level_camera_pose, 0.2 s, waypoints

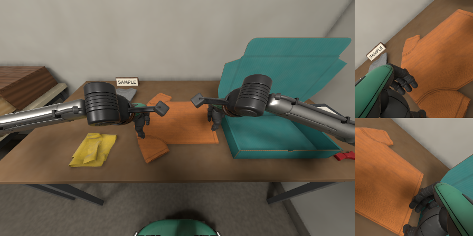R 131 328 296, -1 100 0, 1 0 100, 31, tips 15 24 124, 21 70 125, 4 70 125, -13 70 121, -28 72 109. L -118 328 270, 0 100 0, 0 0 -100, 44, tips 15 -18 125, 21 -76 125, 4 -76 125, -12 -77 121, -27 -79 109. Base. Head 0 35. Camera 452, 0 71 70, 100 0 0
R533582324499600500501500600031t500500500i500500500m500500500r500500500l500500500 L470582317500600500500500400044t500500500i500500500m500500500r500500500l500500500 B500500500 E500500

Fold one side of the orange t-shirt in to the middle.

R534584324499600500501500600035t500497500i500503500m500502500r500503500l500503500 L471584316500600500500500400040t500496499i500501500m500501500r500503500l500502500
